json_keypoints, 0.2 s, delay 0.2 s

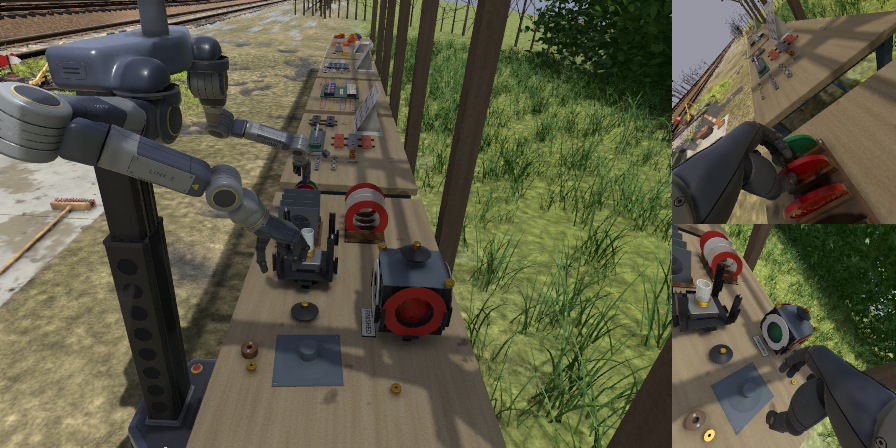R 364 -318 301, 0 -1 -100, 87 50 0, 58, tips 15 10 124, 24 83 125, 6 83 125, -10 40 66, -21 39 59. L 346 566 110, 0 4 -100, 0 -100 -4, 20, tips 15 -30 125, 23 -65 125, 6 -64 125, -10 -40 66, -22 -39 60. Base. Camera 480 -1100 841, 0 87 -48, 100 2 5
{"right": {"points": [364.4, -317.0, 421.1, 330.5, -337.2, 301.3, 398.1, -298.7, 300.9], "thumb": [14.7, 10.3, 124.2], "index": [24.0, 83.0, 125.4], "middle": [6.2, 83.1, 125.1], "ring": [-10.0, 40.4, 65.8], "little": [-21.3, 38.9, 59.3]}, "left": {"points": [345.9, 561.5, 230.1, 345.9, 546.0, 109.5, 346.0, 585.6, 110.9], "thumb": [14.8, -30.0, 124.6], "index": [23.3, -64.8, 125.3], "middle": [5.9, -64.4, 124.9], "ring": [-9.7, -40.4, 65.9], "little": [-21.5, -39.1, 59.6]}, "base": [0.0, 0.0, 0.000]}

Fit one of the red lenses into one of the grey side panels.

{"right": {"points": [364.6, -317.0, 421.0, 330.9, -337.0, 301.2, 398.0, -298.8, 300.9], "thumb": [14.7, 10.4, 124.3], "index": [24.0, 83.1, 125.4], "ring": [-10.0, 40.2, 65.5], "little": [-21.0, 38.9, 59.5]}, "left": {"points": [346.5, 560.9, 213.9, 346.6, 552.1, 93.5, 346.7, 578.4, 94.4], "thumb": [14.9, -37.7, 124.7], "index": [23.4, -57.0, 125.3], "middle": [5.9, -58.3, 125.0], "little": [-21.4, -39.1, 59.7]}, "base": [-0.2, 0.0, 0.000]}
